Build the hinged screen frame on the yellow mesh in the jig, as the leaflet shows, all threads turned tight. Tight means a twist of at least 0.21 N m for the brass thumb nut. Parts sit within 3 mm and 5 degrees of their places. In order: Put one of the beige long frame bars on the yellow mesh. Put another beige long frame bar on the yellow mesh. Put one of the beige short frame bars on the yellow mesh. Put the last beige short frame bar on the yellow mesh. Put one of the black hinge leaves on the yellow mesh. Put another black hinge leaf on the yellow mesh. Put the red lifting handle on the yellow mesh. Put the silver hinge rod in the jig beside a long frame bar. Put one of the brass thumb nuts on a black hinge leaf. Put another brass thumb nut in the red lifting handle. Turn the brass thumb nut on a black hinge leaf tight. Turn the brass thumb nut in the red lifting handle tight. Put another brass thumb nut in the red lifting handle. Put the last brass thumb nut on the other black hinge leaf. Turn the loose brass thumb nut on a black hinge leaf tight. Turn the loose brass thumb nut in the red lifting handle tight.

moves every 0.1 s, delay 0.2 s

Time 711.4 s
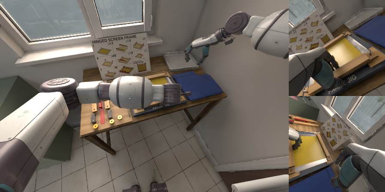C554 R580602396500600500418500557050t522523653i530593655m506593654e657536286 L527645347499600499529499404028t521467653i530418655m505418655e419585314 E492554

Lt500507500i500492499m500492499
Lt500505500
Li500497500m500497500
hold
hold
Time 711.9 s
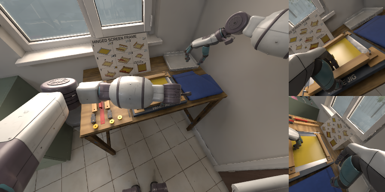C554 R580602396500600500418500557050t522523653i530593655m506593654e657536286 L527646347499600499529499404042t521473653i530411654m505410654e419585314 E492554

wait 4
L501492500
L501480500t500501500
L495470501500504500500
L485469503500511500500e474475502
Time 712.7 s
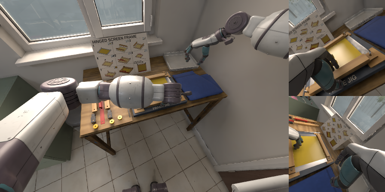C554 R580602396500600500418500557050t522523653i530593655m506593654e657536286 L527642347500600499529499404042t521473653i530411654m506410654e419584315 E492554

L473474506500517500500e457471496
L463483509500519499500e445473488
L457491510500519499500e440478480
L455495510500519499500e440480475
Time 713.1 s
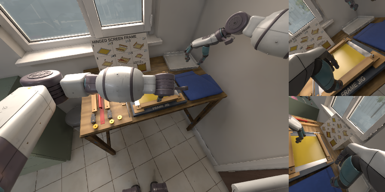C554 R580602396500600500418500557050t522523653i530593655m506593654e657536286 L519632349499600499512499401043t521474653i530411654m506410654e410576315 E492554

L455497510500519499500e442481471
L455500510500519499500e446482469
L455500511500519499500
L455500510500520500500
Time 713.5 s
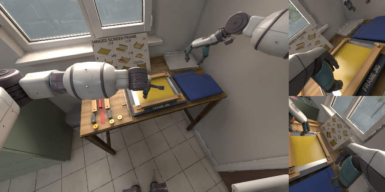C554 R580602396500600500418500557050t522523653i530593655m506593654e657536286 L501630353499600500484500401043t521474653i530411654m506410654e386567306 E492554

L455500510500520500500
L455500510499519499500e463479468
L455500511499519499500e468478470
L455500512500519499500e472479472
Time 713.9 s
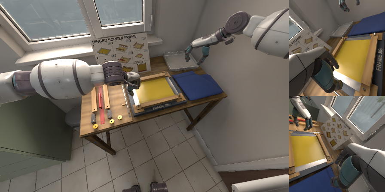C554 R580602396500600500418500557050t522523653i530593655m506593654e657536286 L483630357499600500457499410043t521474653i530411654m506410654e367560292 E492554

L455501511500519499500e477481475
L455501511500518499500e481482478
L455500512500518499500
L455501511500518500500
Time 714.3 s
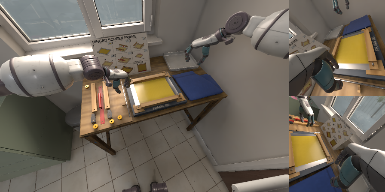C554 R580602396500600500418500557050t522523653i530593655m506593654e657536286 L465630361499600499434499425043t521474653i530411654m506410654e355551281 E492554

L456503511500519500500
L456505511500519501500
L458510510499519501500
L461515509499519500500
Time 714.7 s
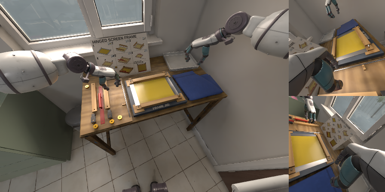C554 R580602396500600500418500557050t522523653i530593655m506593654e657536286 L446630366500600500416500446043t521474653i530411654m506410654e349548273 E492554

L471520507500516500500
L484522504500511501500e505511505
L495517501500507501500e505506506
L500508500
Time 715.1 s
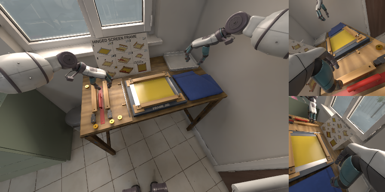C554 R580602396500600500418500557050t522523653i530593655m506593654e658536286 L432638369500600499405500469043t521474653i530411654m506410654e350555272 E492554

L500502500
hold
hold
hold
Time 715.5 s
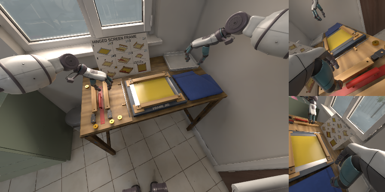C554 R580602396500600500418500557050t522523653i530593655m506593654e657536286 L432640369500600499404500472043t521474653i530411654m506410654e350555273 E492554

L501506501
L501513502
L501519501
L500520501
L500518500
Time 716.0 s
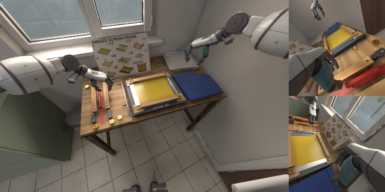C554 R580602396500600500418500557050t522523653i530593655m506593654e657536286 L432644370500600499404500472043t521474653i530411654m506410654e351558274 E492554

L500514500
L500508499
hold
hold
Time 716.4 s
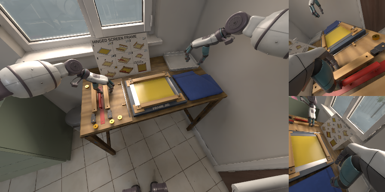C554 R580602396500600500418500557050t522523653i530593655m506593654e657536286 L432650370500600499404500472043t521474653i530411654m506410654e352561274 E492554

L500500500t500499500m500501500
Lt500495500i499503500m500504500
hold
Li500503500m500504500
Lt500497500i500503500m500504500
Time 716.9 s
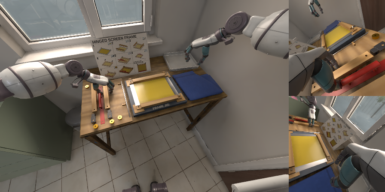C554 R580602396500600500418500557050t522523653i530593655m506593654e657536286 L432651370500600499404500472038t521471653i530412654m506413654e352561274 E492554

Lt500497500i500503500m500504500
Lt500497500i500503500m500504500
Lt500497500i500503500m500504500
Lt500501500i500503500m500501500
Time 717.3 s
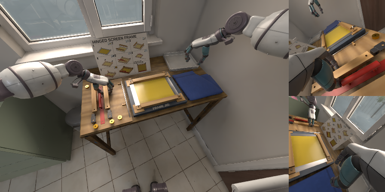C554 R580602396500600500418500557050t522523653i530593655m506593654e657536286 L432651370500600499404500472031t521468653i530416654m506417654e352561274 E492554

Li500503500m500499500
Li500503500
Lt500499500i500499500m501500500
Lt501488498i500505499m500504499
Lt502476493i500513496m500508497
Lt503469490i500519494m500510496
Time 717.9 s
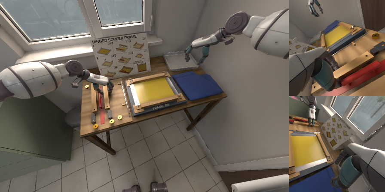C554 R580602396500600500418500557050t522523653i530593655m506593654e657536286 L432651370500600499404500472030t521468653i530419654m506418654e352561274 E492554

Lt503471490m501510496
Li499520493m501511496
hold
hold
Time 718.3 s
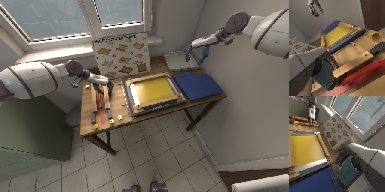C554 R580602396500600500418500557050t522523653i530593655m506593654e657536286 L432651370500600499404500472024t522464652i530420654m506419654e352561274 E492554

L500487500e498490500
L501473500e496484499
L507459502e496481500
L516459502e499483504
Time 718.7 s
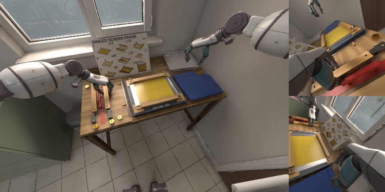C554 R580602396500600500418500557050t522523653i530593655m506593654e657536286 L432650369500600499404500472024t522464653i529420654m506420654e352560274 E492554

L531464505e506485514
L545475508e514490523
L555487509e521495530
L557493510e524497531
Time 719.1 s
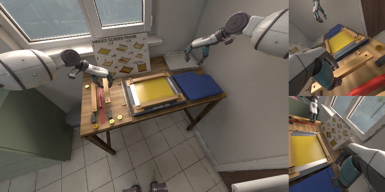C554 R580602396500600500418500557050t522523653i530593655m506593654e657536286 L438633371500600500404500472024t522464653i529420654m506420654e352552276 E492554

L557497508e526499531
L557499508e528500531
L557499508e531500531
L557499509e532499530
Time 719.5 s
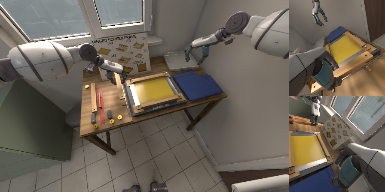C554 R580602396500600500418500557050t522523653i530593655m506593654e657536286 L461630374499600499404499472024t522464653i529420654m506420654e362551289 E492554

L556499509e535501530
L556501509e536501529
L557499509e538500528
L556499508e540499526
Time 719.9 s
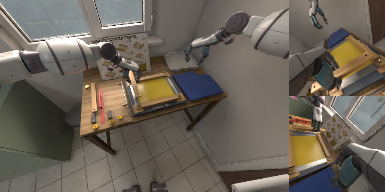C554 R580602396500600500418500557050t522523653i530593655m506593654e657536286 L485630378499600499404498472024t522464653i529420654m506420654e376551302 E492554

L557499508e542500525
L557499509e544500524
L556501508e545502522
L556499509e546501520
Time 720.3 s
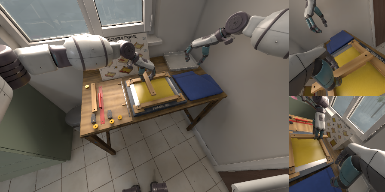C554 R580602396500600500418500557050t522523653i530593655m506593654e657536286 L512629382499600499404499472024t522464653i529420654m506420654e398551317 E492554

L556501509e549502518
L556504508e550504515
L552505508e547505512
L545509506e542507509
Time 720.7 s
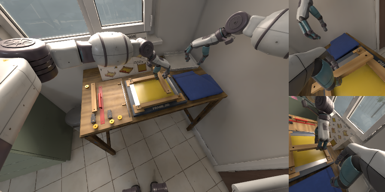C554 R580602396500600500418500557050t522523653i530593655m506593654e657536286 L532630385499600499404498472024t522464653i529420654m506420654e413551322 E492554

L529516504e530511505
L515518503e517511501
L504514501
hold
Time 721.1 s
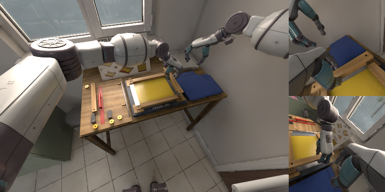C554 R580602396500600500418500557050t522523653i530593655m506593654e657536286 L551634388498600499404498472024t522464653i529420654m506420654e432556326 E492554

hold
hold
hold
hold
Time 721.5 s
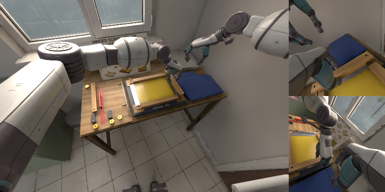C554 R580602396500600500418500557050t522523653i530593655m506593654e657536286 L552637388499600500404499472024t522464653i529420654m506420654e433556326 E492554

L500500499500501499500
L500500498499501499500
L499503498
L500506500
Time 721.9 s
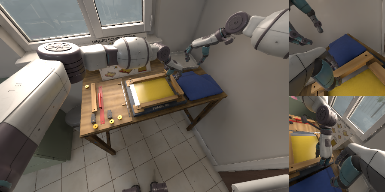C554 R580602396500600500418500557050t522523653i530593655m506593654e657536286 L552637388500600500404500472024t522464653i529420654m506420654e432557326 E492554

L500506500t502472490
hold
hold
hold
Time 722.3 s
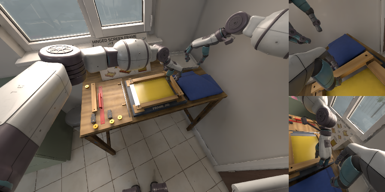C554 R580602396500600500418500557050t522523653i530593655m506593654e657536286 L552639387500600499404499473024t522464653i529420654m506420654e433559326 E492554

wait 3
L500501500
L500503499
L500503500
hold
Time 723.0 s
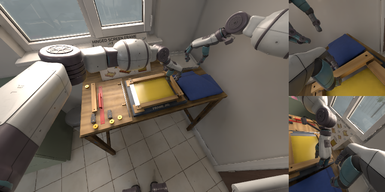C554 R580602396500600500418500557050t522523653i530593655m506593654e657536286 L552639387500600499404499473024t521464652i529420654m506419654e432559326 E492554

hold
L499500500
L499501499
hold
L500501499
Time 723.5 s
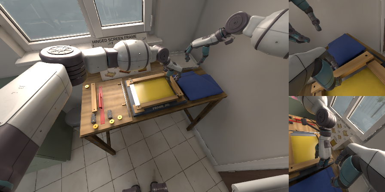C554 R580602396500600500418500557050t522523653i530593655m506593654e657536286 L552640387500600499404499473024t521464652i529420654m506419654e433559326 E492554

L501500499
hold
L501500500
L501501501
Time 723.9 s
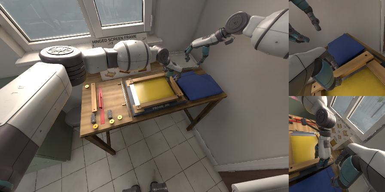C554 R580602396500600500418500557050t522523653i530593655m506593654e657536286 L552640387500600499404499473024t521464652i529420654m506419654e432559326 E492554

hold
hold
L500500500
L500501500
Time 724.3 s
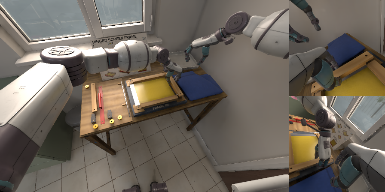C554 R580602396500600500418500557050t522523653i530593655m506593654e657536286 L553640387500600499404499473024t521464652i529420654m506420654e433560326 E492554

L499501500
L498501500
L498501500
L500502500
hold
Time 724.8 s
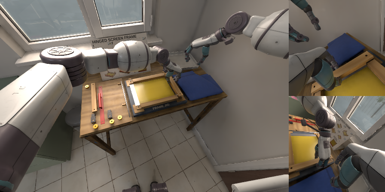C554 R580602396500600500418500557050t522523653i530593655m506593654e657536286 L552641387500600499404500472024t521464652i529420654m506419654e432560326 E492554

L501502500
L501502501
L501503501
L500502501
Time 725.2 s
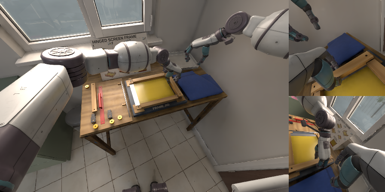C554 R580602396500600500418500557050t522523653i530593655m506593654e657536286 L552642387500600499404500473024t521464652i529420654m506419654e433561326 E492554

L500501500
L500501499
L500501498
L500501498
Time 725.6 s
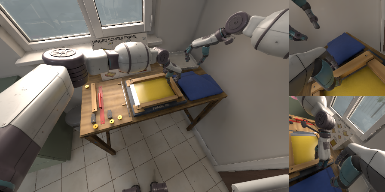C554 R580602396500600500418500557050t522523653i530593655m506593654e657536286 L553642387500600499404500472024t521464652i529420654m506420654e433561326 E492554

L500501499
L499502500
L499503500
L499503501t502473491i500520493
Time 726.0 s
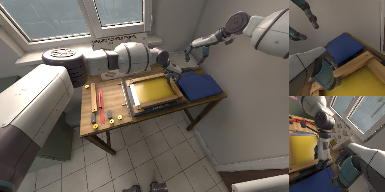C554 R580602396500600500418500557050t522523653i530593655m506593654e657536286 L552643387500600499404500473024t521464652i529420654m506419654e433562325 E492554

L499503501e501498500
L499503500
L500503500
L500504500
